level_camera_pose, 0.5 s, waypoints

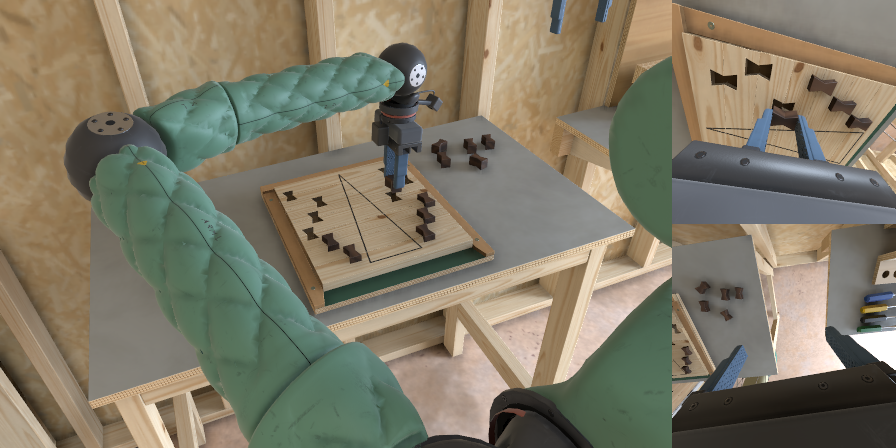R 464 362 1104, 0 100 0, 90 0 44, 110. L 76 565 882, -6 100 -7, 34 -5 -94, 33. Camera 641, -4 61 79, 100 6 0
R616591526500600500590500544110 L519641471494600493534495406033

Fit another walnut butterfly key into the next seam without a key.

R616590526500600500590500544110 L519647471494600493534495406023
